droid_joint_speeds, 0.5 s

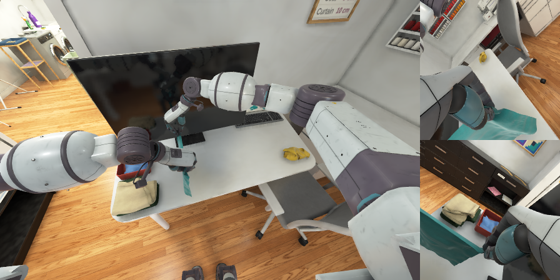R joints 85 23 -90 85 106 -58 -47, 642 116 552, -1 0 -100, -18 98 0, 0, tips 21 52 154, 30 63 155, 10 59 154. L joints 70 60 -82 139 58 -53 -1, 417 73 552, 21 4 -98, -18 98 0, 0, tips 18 -52 151, 25 -68 154, 5 -65 153. Torso joints 569. Base. Head -5 48. Camera 104 -7 1073, 67 -6 -74, -9 -100 0

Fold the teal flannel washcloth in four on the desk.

[-0.08, -0.03, -0.01, -0.05, -0.05, 0.04, -0.04, 1.00, 0.000, 0.000, 0.000, 0.000, 0.000, 0.000, 0.000, 0.000, 0.000, -0.10, 0.01, -0.04, -0.08, -0.09, 0.10, -0.07, 1.00, 0.000, 0.000, 0.000, 0.000, 0.000, 0.000, 0.000, 0.000, 0.000, 0.000, 0.000, 0.000, 0.000, 0.00, 0.00]
